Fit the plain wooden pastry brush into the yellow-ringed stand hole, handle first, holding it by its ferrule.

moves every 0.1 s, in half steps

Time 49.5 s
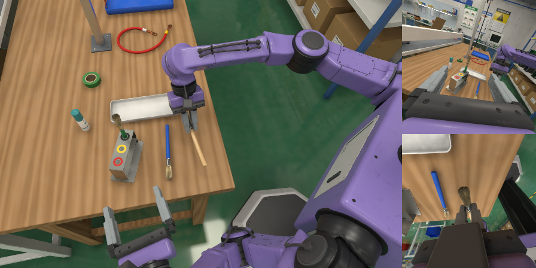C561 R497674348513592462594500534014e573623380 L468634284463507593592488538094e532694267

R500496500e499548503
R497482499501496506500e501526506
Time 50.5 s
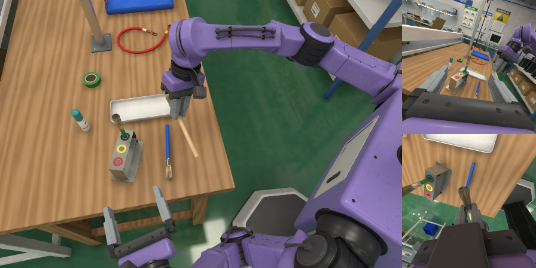C561 R487648345482595475580529552014e575618382 L468634284463507593592488538094e532694267

R445428478522480543500e495474478
R443436474524480542500e491480473
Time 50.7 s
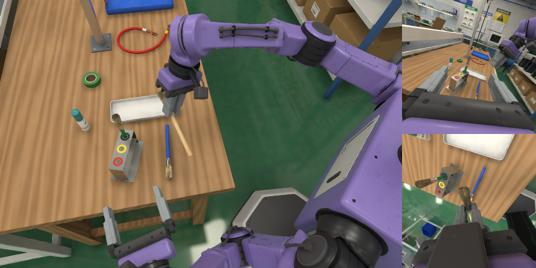C561 R482642343472594480573535559014e574616380 L468634284463507593592488538094e532694267

R442442475526480541500e492480471
R441448473528480540500e490482467
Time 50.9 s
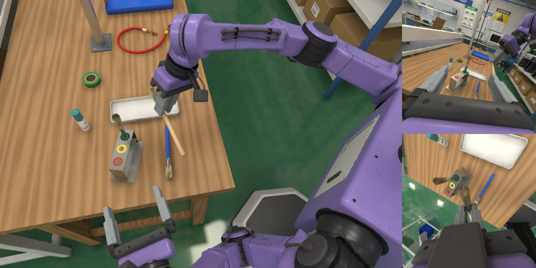C561 R478637341463591485566538565014e573614377 L468634284463507593592488538094e532693267

R439454474528482540500
R439460474530482539500
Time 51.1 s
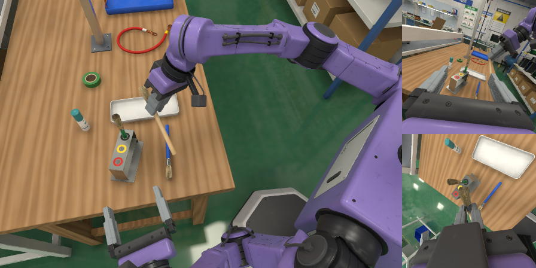C561 R473633339453588490558539572014e572613374 L468634284463507593592488538094e532694267

R440466476532484539500
R442472475534484538500
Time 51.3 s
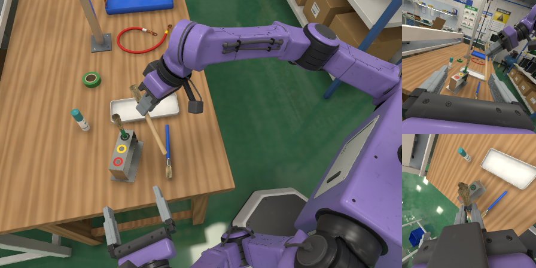C561 R468631337445583495550538578014e572611372 L468634284463507593592488538094e532694267

R442476475535484537500
R445480478536486534500e491500469
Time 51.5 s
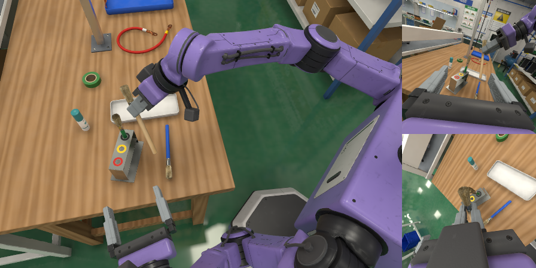C561 R463629335437578500543534584014e571610369 L468634284463507593592488538094e532694267

R445484478536486534500
R450490480538488534500
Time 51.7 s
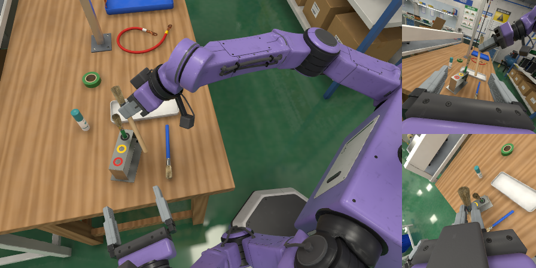C561 R458627333430571506537529588014e570610366 L468634284463507593592488538094e532694267

R453494481538490534500
R458498483539492531500
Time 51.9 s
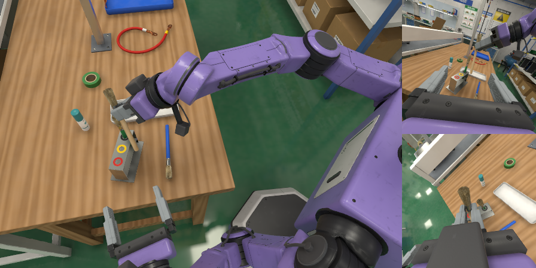C561 R455627332423563511532522592014e570610364 L468634284463507593592488538094e532694267

R461500486541492530500
R467504488543492530500
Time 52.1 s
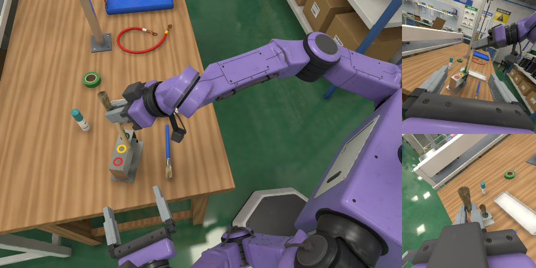C561 R451627330418555516528514595014e569610362 L468634284463507593592488538094e532694267

R474510489541494526500
R482526493530496520500
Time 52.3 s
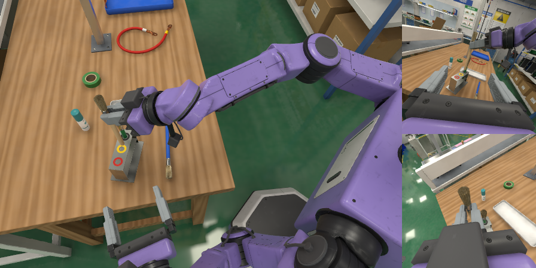C561 R449627330414547521526504597014e569610360 L468634284463507593592488538094e532694267

R490538496518498512500
R493540499
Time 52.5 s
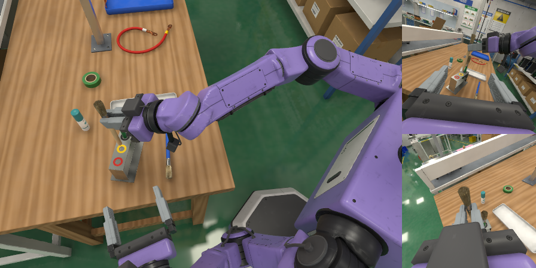C561 R448631329412543523525500597014e569611360 L468634284463507593592488538094e532694267

R498532501
R500518500
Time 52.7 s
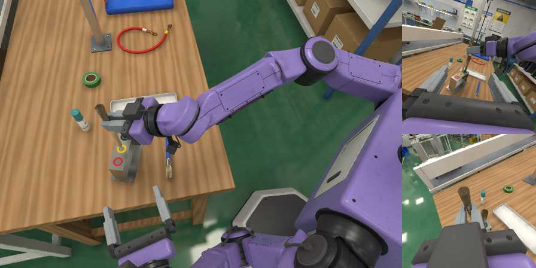C561 R448633329412542523525500597014e568612360 L468634284463507593592488538094e532694267

hold
hold
hold
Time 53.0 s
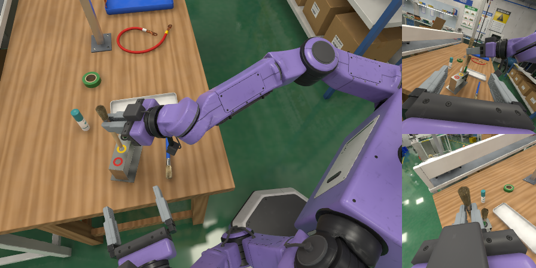C561 R448634329412542523525500597014e568612360 L468634284463507593592488538094e532694267

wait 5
R500502500
R500506500
R500510500
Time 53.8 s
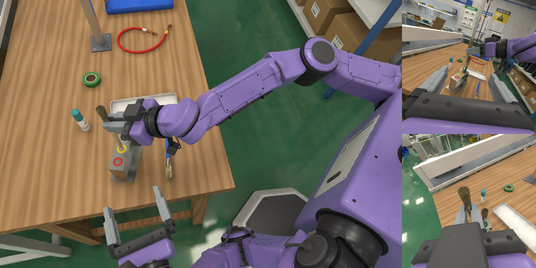C561 R448634329412542523525500597014e568612360 L468634284463507593592488538094e532694267

R500512500
R500514500
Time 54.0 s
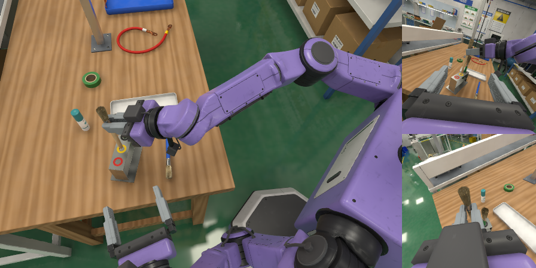C561 R448635329412542523525500597014e568613360 L468634284463507593592488538094e532694267

R500514500
R500514500
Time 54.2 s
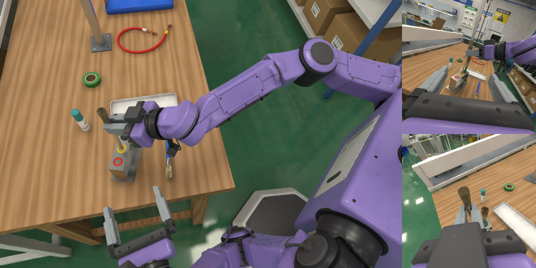C561 R448636329412542523525500597014e568613360 L468634284463507593592488538094e532694267

R500514500
R500514500
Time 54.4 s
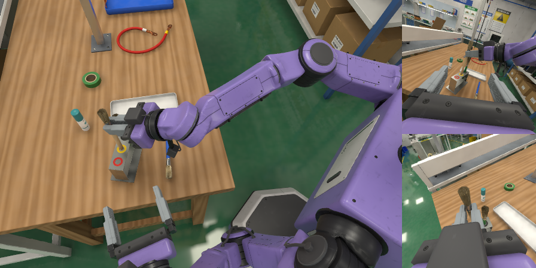C561 R448637329412542523525500597014e568613360 L468634284463507593592488538094e532694267

R500514500
R500514500e499512503
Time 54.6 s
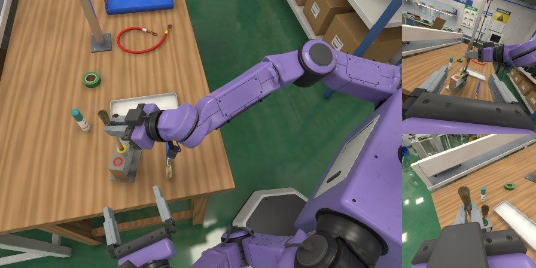C561 R448639329412542523525500597014e568614360 L468634284463507593592488538094e532694267

R500514500
R500514500
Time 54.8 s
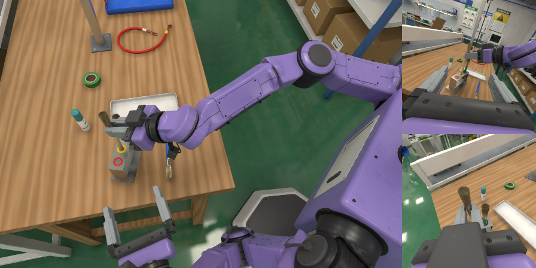C561 R448640329412542523525500597014e568615360 L468634284463507593592488538094e532694267

R501514502
R502516499
